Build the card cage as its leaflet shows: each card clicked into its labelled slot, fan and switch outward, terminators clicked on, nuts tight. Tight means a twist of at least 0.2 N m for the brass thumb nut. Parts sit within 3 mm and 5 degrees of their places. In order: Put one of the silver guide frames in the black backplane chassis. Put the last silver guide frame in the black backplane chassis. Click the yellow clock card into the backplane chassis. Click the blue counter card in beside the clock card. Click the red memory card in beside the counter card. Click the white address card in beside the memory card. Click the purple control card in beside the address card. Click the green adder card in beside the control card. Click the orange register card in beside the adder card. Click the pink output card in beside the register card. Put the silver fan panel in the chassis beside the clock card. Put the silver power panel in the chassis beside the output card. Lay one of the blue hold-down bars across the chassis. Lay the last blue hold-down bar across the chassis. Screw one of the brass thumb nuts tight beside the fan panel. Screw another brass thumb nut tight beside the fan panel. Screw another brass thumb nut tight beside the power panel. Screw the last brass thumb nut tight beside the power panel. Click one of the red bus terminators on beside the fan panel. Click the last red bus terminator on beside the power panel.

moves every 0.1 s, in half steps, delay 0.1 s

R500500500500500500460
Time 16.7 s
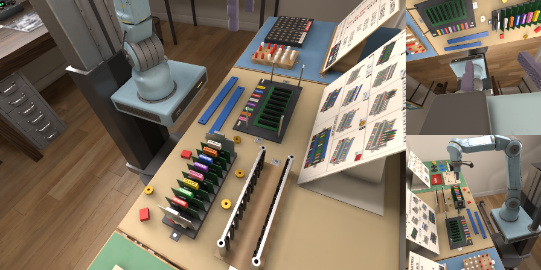C550 R518549371500600500454500411072e453499419

R499506494500496500460
R497514485500490500460
R497530470500478500462
R494548454500464500500
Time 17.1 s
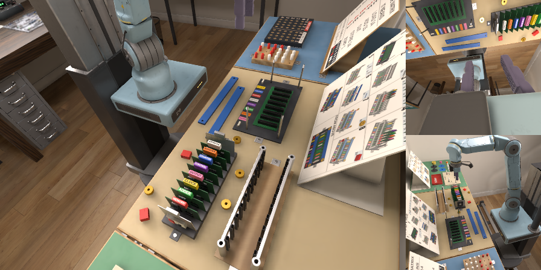C550 R518553368500600500462500408032e454500418

R494564439500454500500
R491570432500448500500
R491572432500446500500
R490576428498444500500
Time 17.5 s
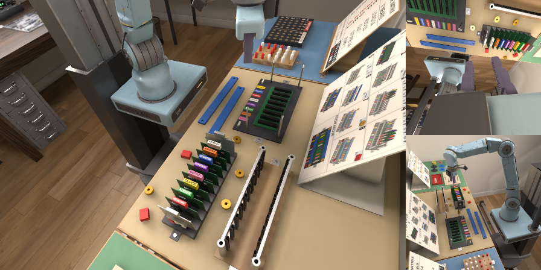C550 R516568353500600501500501400021e458503407

R492572430498446500500
R490572428498446500500
R492574428500446500500
R492574430500446500500
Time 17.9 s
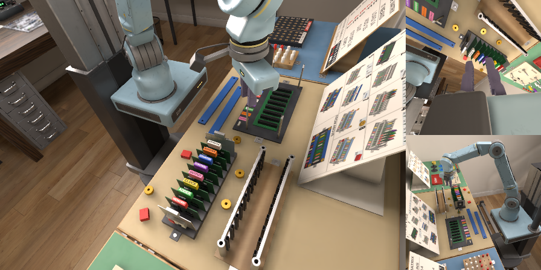C550 R514582339500600500536500407020e460507398

R492572430499446498500
R490572428499444498500
R490574428500444500500
R492574430500446500500
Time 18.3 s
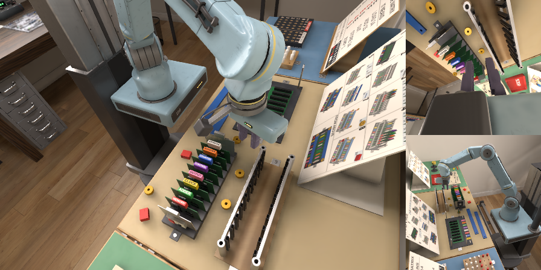C550 R512598324500600500571500429020e462516382

R495570443500456500500
R497564462498472500500
R498552483498486500500
R497536495
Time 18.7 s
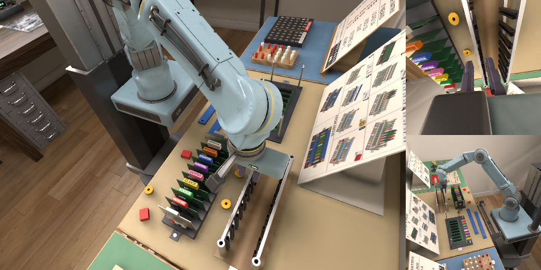C550 R511613313500600500588500452020e463526369

R500522500
R500510500500500500500
hold
hold
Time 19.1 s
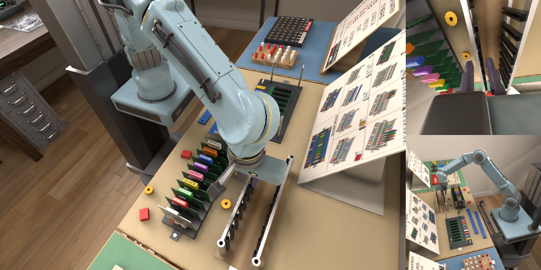C550 R511617313500600500588500453020e463528367

hold
R500508500
R500516500502500500500
R500526498
R500530498
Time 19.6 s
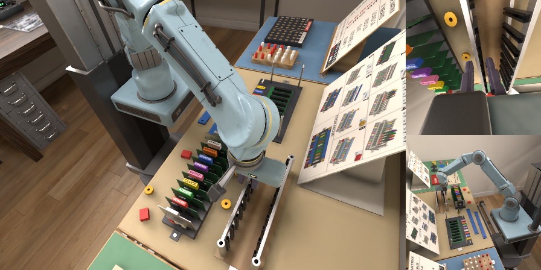C550 R511619313500600501588501453020e464529366

R502526499
R502518499
R502510499
hold
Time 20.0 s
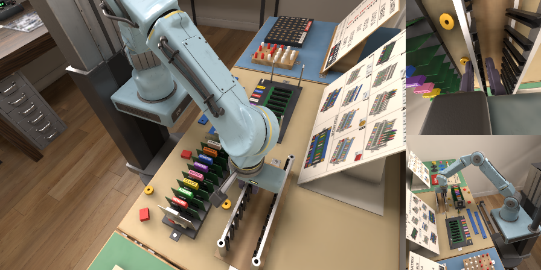C550 R511624312500600501588501453020e465532364

hold
hold
R500500500500500500479
hold
hold
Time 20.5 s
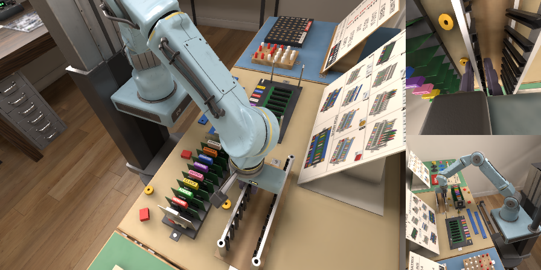C550 R511625312500600501588501453014e465532364

hold
hold
hold
R498492500
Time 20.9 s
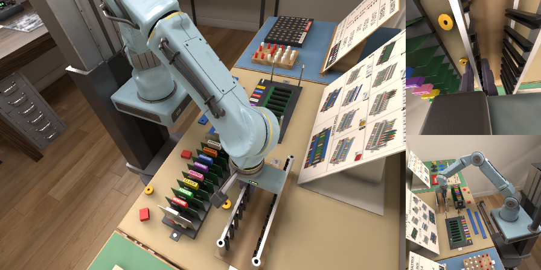C550 R512625312500600501588500453013e465532364

R498480500
R498458500
R500434500
R502414500
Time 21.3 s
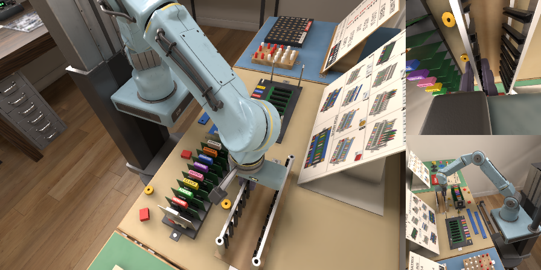C550 R511618312500600501588501453013e464530365

R502400500
R503408507
R506428520
R512456544
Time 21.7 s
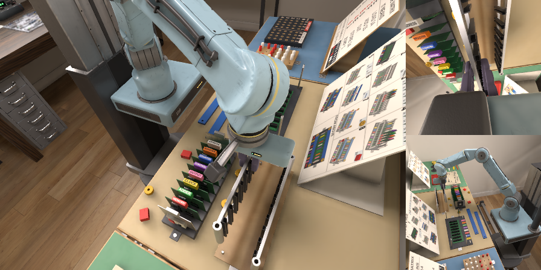C550 R512599313500600501588500453013e462524371

R518480570
R524492590
R526498599
R527498603
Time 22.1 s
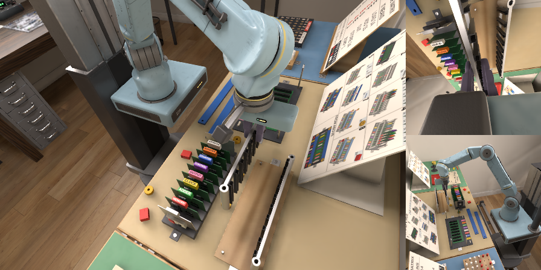C550 R517595332500600501588501453013e462514384

R527498605
R529498605
R527498603
R527498603
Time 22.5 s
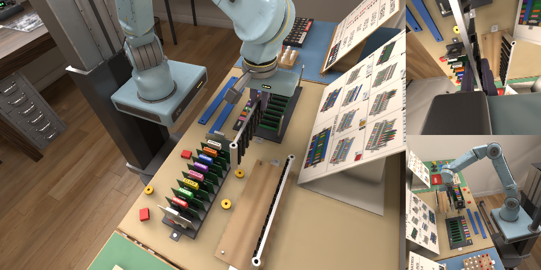C550 R522595352500600501588501453013e463510393

R529498605e499482541
R529498605
R526498601
R527498603500500498500
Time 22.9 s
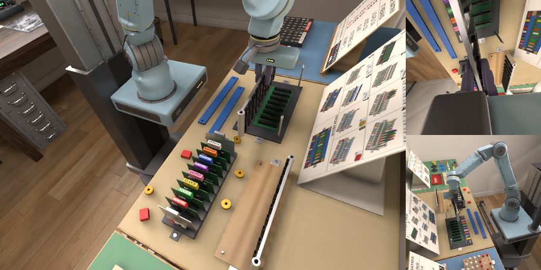C550 R529595378499600500588501453013e463505405

R527498603
R525498594
R520500581
R516506555
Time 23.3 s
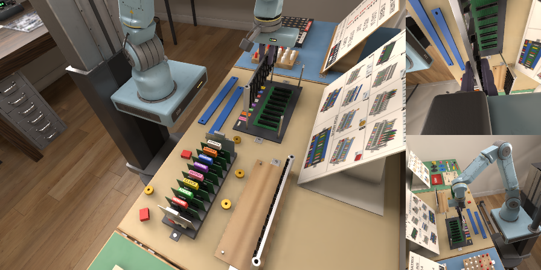C550 R534595397500600500588500453013e465504411

R509514531
R504514511
R500506502
R500500500
